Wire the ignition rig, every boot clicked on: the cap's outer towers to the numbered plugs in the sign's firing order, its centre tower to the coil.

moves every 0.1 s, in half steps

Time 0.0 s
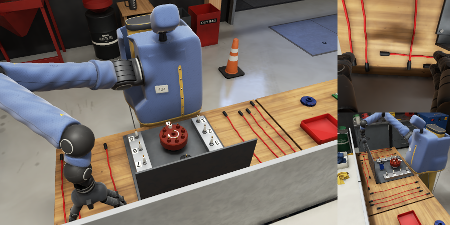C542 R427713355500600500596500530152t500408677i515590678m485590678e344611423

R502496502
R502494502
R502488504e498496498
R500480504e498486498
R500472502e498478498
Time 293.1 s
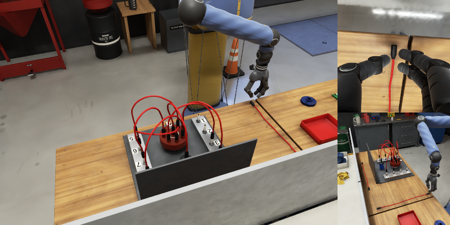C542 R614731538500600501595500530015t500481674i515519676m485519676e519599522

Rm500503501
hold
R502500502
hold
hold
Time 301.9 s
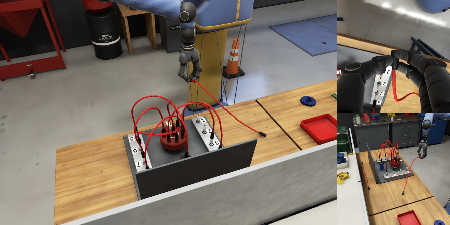C542 R517695532507599492587498550005t500487675i515513676m485516678e415588579

R417474425471478483500
R419484417471476481500
R425498406469478479500t500531482i500477490m500468483
R433514396469482477500
R440526392469484475500
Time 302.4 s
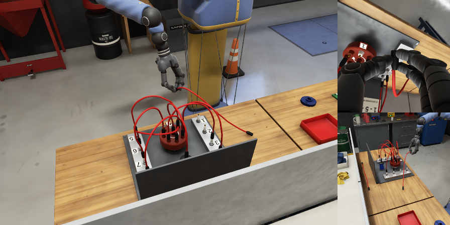C542 R498693510526593473575498566005t500487675i515513676m485516678e398600608

R444534390467484473500
R448536394467486469500
R455534403467488467500
R463532415467488465500
R474526429467488463500
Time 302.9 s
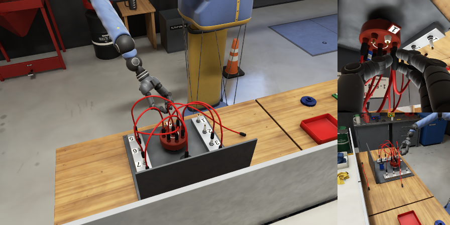C542 R485702481553573457565498576005t500487675i515513676m485516678e396604613

R480522441467490465500
R486518452471492467500
R491512466477494473500
R495508480483496481500
R500504490490498488500
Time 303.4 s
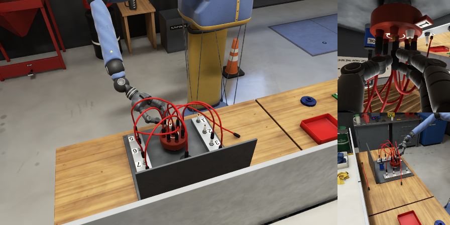C542 R481708467574542449557500582005t500487675i515513676m485516678e400606605

R502498498494500494500
hold
hold
hold
R502496500500500498500
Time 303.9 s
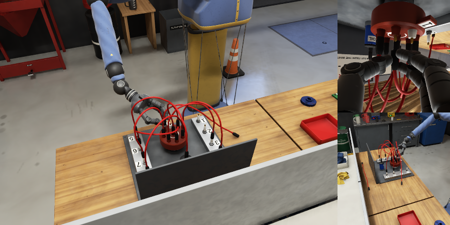C542 R481708466576539448557500582005t500487675i515513676m485516678e400606603

hold
Ri500478490m500467482
hold
hold
hold
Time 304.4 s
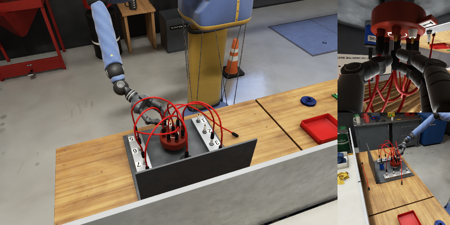C542 R481708466576539448557500582005t500487675i515513676m485516678e400607603

R500500504504500504500
R500506504510502508500
R498510502512502510500
R498516504512502512500
R500518504508502508500
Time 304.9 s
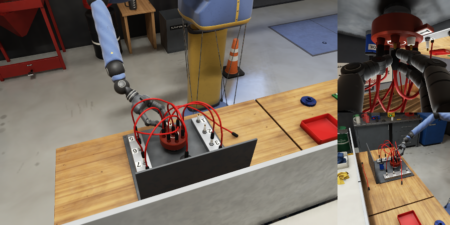C542 R480712466572549450558497581005t500487675i515513676m485516678e401606603

R502518502
R500518502
R500518504
R502520504
R502520502
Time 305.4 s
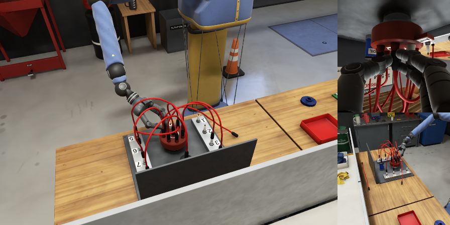C542 R480715466572549450558497581005t500487675i515513676m485516678e402607600

Rt500533480i500475488m500472486
hold
hold
R502502504
R502492504502500502500
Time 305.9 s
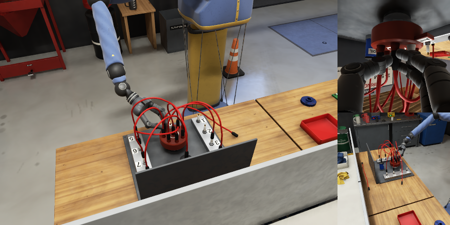C542 R480715466572549451558496581005t500487675i515513676m485516678e402607600

R502492504
R502492504
hold
hold
Rt500517492i500487495m500485494
Rt500501500i500499500m500499500
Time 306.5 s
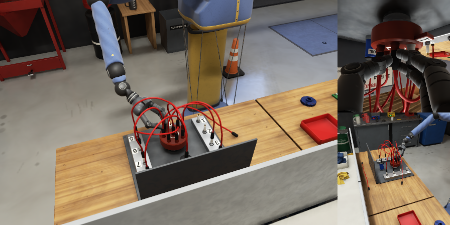C542 R480715466572550451558496581005t500487675i515513676m485516678e401606601

Rt500499500i500501500m500501500
Rt500498500i500502500m500502500
Rt500497499i500503499m500503499
R502496502t500491500i500509500m500508500
Rt500489501i500510501m500507500
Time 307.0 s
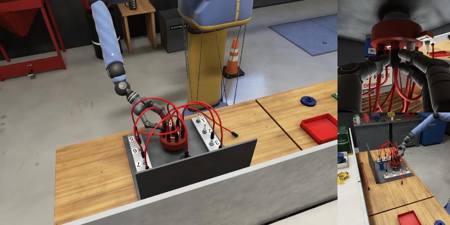C542 R480715466572550451558496581020t500479675i515520677m485523678e401606601

Rt500492501i500507501
hold
Rt500497501
hold
R500494504t500497501
R494492506
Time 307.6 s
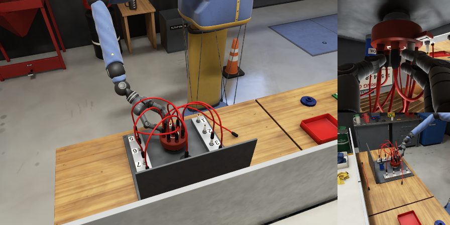C542 R480714466572550451558496581030t500472677i515525677m485526678e401606601

R488488510t500499500i500501501
R479480519t500501500
R467470527
R463462535500506500500
R469454539500514500500
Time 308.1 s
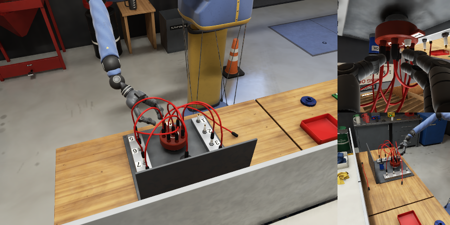C542 R472708472570550448561496579030t500473677i515526678m485526678e397605611

R479448541500524502500
R491444540502536502500
R507442540502548502500
R519442535502554502500
R527444535502556502500
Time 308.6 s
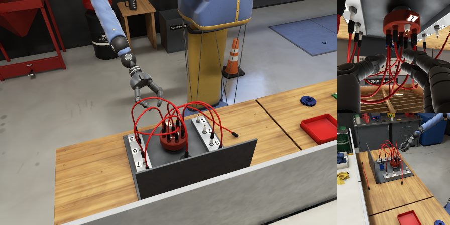C542 R471695481547552428585497553030t500473677i515526678m485526678e390605635

R529444533502558502500e495506528
R529446531504558502500e502506500
R537454525506554502500e507504464
R547464520508550502500e517494423
R548476512510540502500
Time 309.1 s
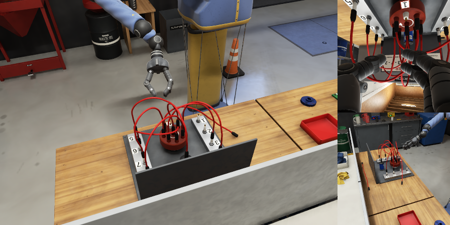C542 R480682489502556417600496500030t500473677i515526678m485526678e391605630

R546486506510530500500
R544494503512526500500
R546494502512524500500
R544494501512522502500
R538496501510518502500
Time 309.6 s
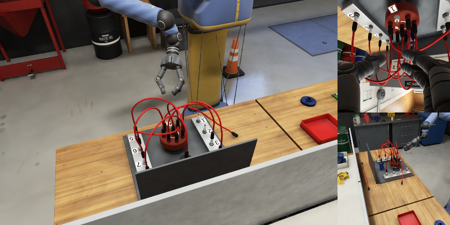C542 R491681489486563424598495479030t500473677i515526678m485526678e402601600

R532500499508516500500
R528502499508514500500
R528502499510512500500
R530502499510510500500
R530502499508510500500
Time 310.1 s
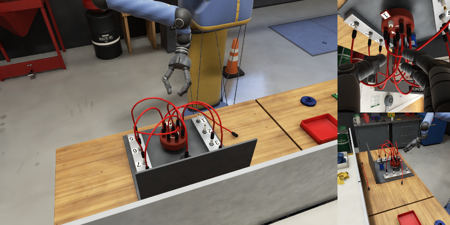C542 R498682489480568429595495469030t500473677i515526678m485526678e414598580

R530502499508512500500e546484440
R532502501508512498500e548468442
R532502503508510498500e552444446
R536502503510512498500e564428442
R548498498512518498500e584414429
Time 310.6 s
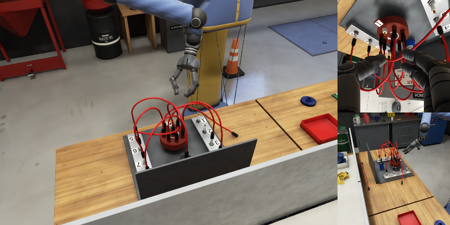C542 R508683489475574437591496458030t500473677i515526678m485526678e429586564

R556504498514520496500e596422429
R560504498514520496500e590438439
R562504498514522494500e588452445
R578506497518528489500e604464441
R600510497522534485500e614478438
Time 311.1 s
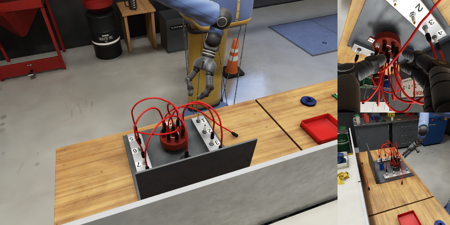C542 R526686487468583455578497438030t500473677i515526678m485526678e457568545

R614512494521538483500e610492442
R620514494521542479500e608490452
R620520494519544477500e611472462
R614524490515542479500e613466470
R604536485511542484500e605498469
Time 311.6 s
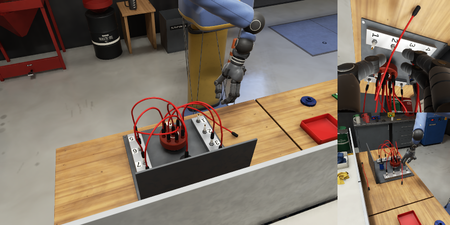C542 R555692486471594481551498414030t500473677i515526678m485526678e490561533

R591554479510542488500e597542465
R581574471506540494500e597570463
R569592466500540502500e607586464
R555596466498536506500e605592471
R539594473496528506500e589588479
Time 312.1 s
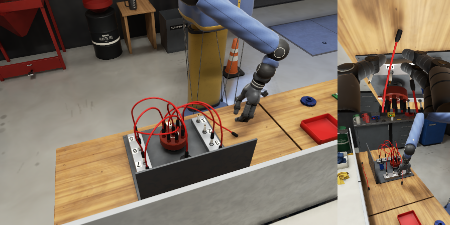C542 R577716477468595498512502401030t500473677i515526678m485526678e519578524

R523582481496520504500e566574488
R510564490496514502500
R500542496
R496524498498502500500
R498512502
